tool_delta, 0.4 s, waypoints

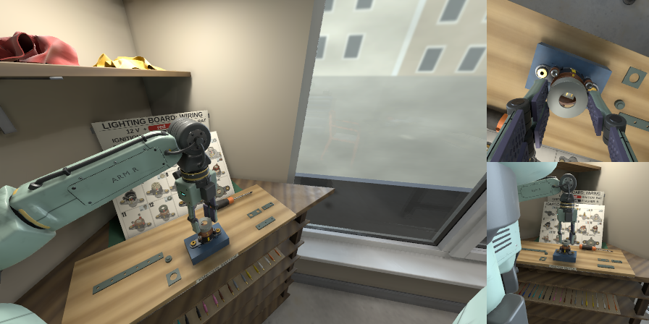R -111 355 325, 0 100 0, -57 0 -82, 41. Base. Camera 483, 0 47 88, 100 0 0

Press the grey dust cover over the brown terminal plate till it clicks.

R500500510500499500485 B500500500
